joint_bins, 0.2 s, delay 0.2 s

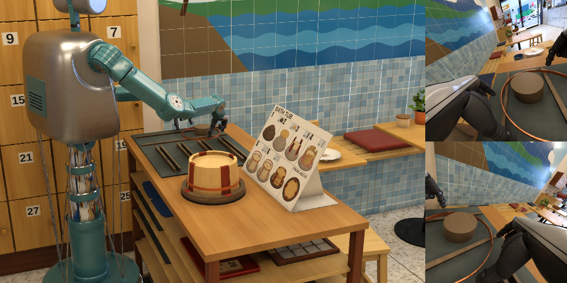R joints 43 24 -33 57 59 -48 -3, 603 -208 45, -5 34 -94, 98 20 2, 59, tips 15 -4 124, 15 97 126, 6 44 74. L joints 37 0 -47 70 0 -58 68, 560 -16 45, 9 -33 -94, -98 -21 -2, 59, tips 15 4 124, 15 -97 125, 6 -44 74. Torso joints 410. Base. Camera -1000 -2071 864, 61 72 -33, 76 -65 -1

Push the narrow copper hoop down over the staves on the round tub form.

127 125 127 124 127 132 126 104 128 131 127 128 123 128 128 128 128 132 126 121 118 129 134 135 121 128 129 128 128 127 128 128 128 128 128 128 128 128
